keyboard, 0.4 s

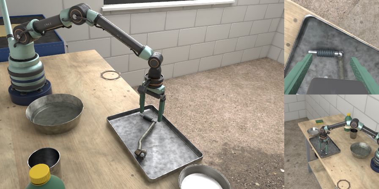R 73 574 762, 1 100 0, 79 -1 -61, 77. Camera 619, 4 54 84, 100 -7 0

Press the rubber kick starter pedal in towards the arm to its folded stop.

> d5 w16 e2
